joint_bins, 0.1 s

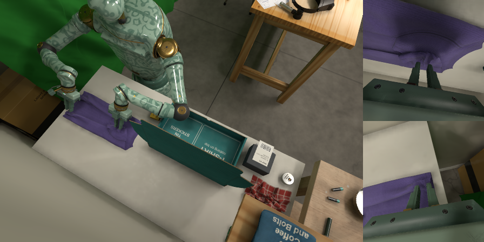R joints 82 37 -68 118 83 -117 -70, 581 -145 828, 54 -1 -84, -1 -100 0, 18. L joints 83 42 -69 128 86 -120 -64, 541 154 834, 54 -1 -84, 1 100 0, 18. Torso joints 166. Base. Camera 756 622 1864, -36 -17 -92, -47 88 2

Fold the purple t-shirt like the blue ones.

133 125 128 119 140 125 126 41 132 125 130 120 138 128 124 41 129 128 128 128
